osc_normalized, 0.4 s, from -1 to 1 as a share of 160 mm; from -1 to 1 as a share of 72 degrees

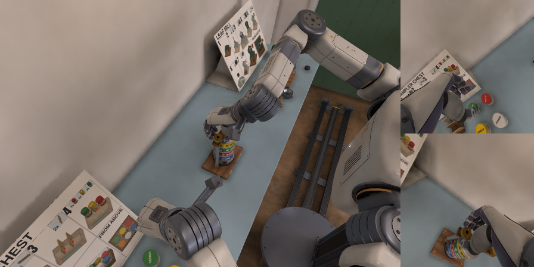R 499 103 1062, 0 0 -100, 100 -3 0, 29, tips 15 25 124, 21 69 125, 4 69 125, -12 70 122, -28 72 110. L 489 404 1067, 0 0 -100, -100 5 0, 41, tips 15 -19 124, 21 -74 125, 4 -75 125, -13 -75 122, -28 -77 110. Base. Camera 311 505 1657, 33 -52 -79, -87 -50 -3

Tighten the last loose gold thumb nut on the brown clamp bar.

[-0.013, -0.013, 0.002, -0.004, 0.003, 0.651, 0.37, 0.000, 0.000, 0.000, 0.000, 0.000, 0.000, -0.001, 0.006, 0.000, 0.000, 0.000, 0.000, 0.000, 0.000, 0.000, 0.000, 0.000, 0.000, 0.000, 0.000, 0.000, 0.16, 0.000, 0.000, 0.000, 0.000, 0.000, 0.000, 0.000, 0.000, 0.000, 0.000, 0.000, 0.000, 0.000, 0.000, 0.000, 0.000, 0.000, 0.000]
